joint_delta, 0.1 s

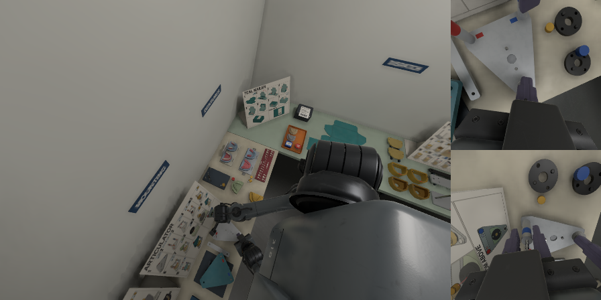R joints -20 12 -32 95 7 -73 112, 234 -118 76, 0 -1 -100, -99 -10 0, 27. L joints -17 7 -73 76 37 -37 8, 107 -70 42, 34 -22 -91, -55 -84 0, 0. Torso joints 743. Base. Camera 188 -58 1018, 21 -43 -88, -90 -43 0

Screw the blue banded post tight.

R518532492503378503369500 L501499501494496502503501 B500500500
